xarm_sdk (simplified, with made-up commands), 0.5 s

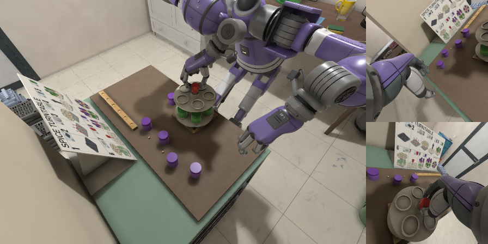R 455 61 188, 0 0 -100, 68 -73 0, 28, tips 15 24 124, 24 67 125, 6 68 125, -10 43 56. L 526 360 203, 0 0 -100, -92 39 -1, 50, tips 15 -14 125, 24 -79 126, 7 -80 126, -10 -41 66. Base. Camera 845 431 652, -41 -47 -79, -73 68 -3
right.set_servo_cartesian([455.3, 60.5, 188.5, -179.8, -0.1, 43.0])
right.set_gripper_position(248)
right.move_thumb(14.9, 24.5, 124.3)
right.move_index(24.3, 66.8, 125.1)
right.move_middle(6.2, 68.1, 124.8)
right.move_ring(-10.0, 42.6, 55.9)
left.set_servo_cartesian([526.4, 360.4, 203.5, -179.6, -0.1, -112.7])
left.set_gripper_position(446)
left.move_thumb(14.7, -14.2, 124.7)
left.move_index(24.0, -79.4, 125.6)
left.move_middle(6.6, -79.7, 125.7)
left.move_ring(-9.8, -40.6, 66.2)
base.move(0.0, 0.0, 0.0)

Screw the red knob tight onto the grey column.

right.set_servo_cartesian([454.9, 60.5, 187.9, -179.7, -0.1, 83.0])
right.set_gripper_position(368)
right.move_thumb(14.3, 17.7, 124.4)
right.move_index(23.9, 75.3, 125.2)
right.move_middle(6.1, 75.2, 124.8)
right.move_ring(-10.0, 41.6, 59.4)
left.set_servo_cartesian([526.4, 360.3, 203.5, -179.7, -0.1, -112.7])
left.move_thumb(14.8, -13.9, 124.7)
left.move_index(24.0, -79.6, 125.7)
left.move_middle(6.5, -79.8, 125.7)
left.move_ring(-9.8, -40.6, 66.3)
base.move(-0.2, 0.2, 0.0)
